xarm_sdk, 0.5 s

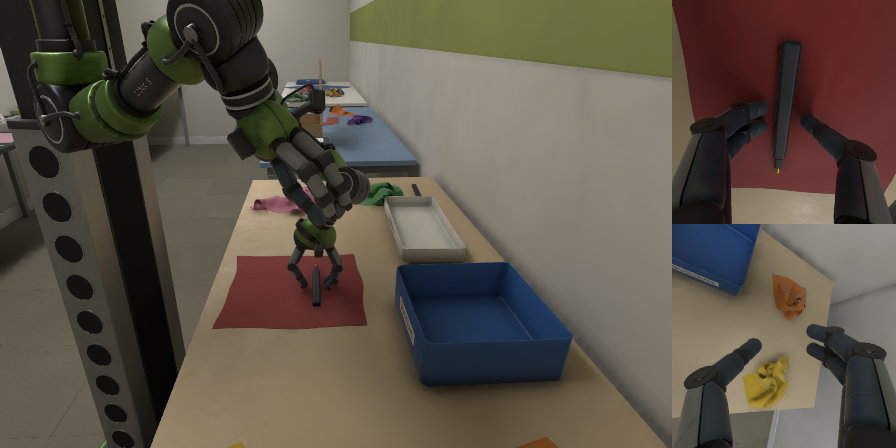R 467 -331 334, 62 -17 -76, 46 -71 53, 49, tips 0 -34 145, 12 33 147, -12 33 147. L 373 6 19, 0 0 -100, -97 -24 0, 36, tips 0 27 146, 12 -25 146, -12 -26 146. Base. Camera 567 -796 524, -17 90 -40, 98 18 0
right.set_servo_cartesian([467.2, -331.4, 333.7, 145.3, -21.6, 47.0])
right.set_gripper_position(333)
right.move_thumb(0.0, -33.8, 145.5)
right.move_index(11.5, 32.6, 146.6)
right.move_middle(-11.5, 32.6, 146.6)
left.set_servo_cartesian([373.1, 6.4, 19.3, 180.0, -0.1, -76.4])
left.set_gripper_position(240)
left.move_thumb(0.0, 27.1, 145.6)
left.move_index(11.5, -25.5, 146.5)
left.move_middle(-11.5, -25.7, 146.2)
base.move(0.0, 0.0, 0.0)

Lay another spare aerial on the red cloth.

right.set_servo_cartesian([467.4, -331.5, 333.7, 145.3, -21.5, 47.0])
right.set_gripper_position(335)
right.move_index(11.5, 32.1, 146.5)
right.move_middle(-11.5, 32.1, 146.5)
left.set_servo_cartesian([373.3, 17.8, 60.8, 179.9, 0.0, -68.5])
left.set_gripper_position(241)
left.move_index(11.5, -25.6, 146.4)
left.move_middle(-11.5, -25.8, 146.2)
